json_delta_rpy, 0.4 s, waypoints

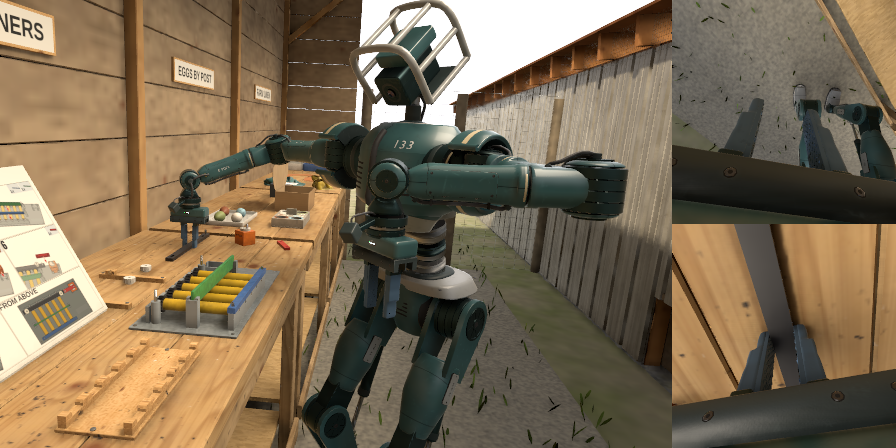R 301 -658 12, 0 -1 -100, 71 -70 0, 21. L 393 280 132, 0 0 -100, -13 -99 0, 40. Base. Camera 958 808 421, -64 -74 -20, -76 65 6

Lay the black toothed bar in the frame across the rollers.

{"right": {"position": {"x": 2.6, "y": 4.1, "z": 72.4}, "rotation": {"roll": -0.1, "pitch": -0.1, "yaw": 0.0}, "grip": 0.00}, "left": {"position": {"x": 0.1, "y": 0.0, "z": 0.0}}, "base": {"forward": 0.1, "left": 0.0, "turn_left": 0.0}}
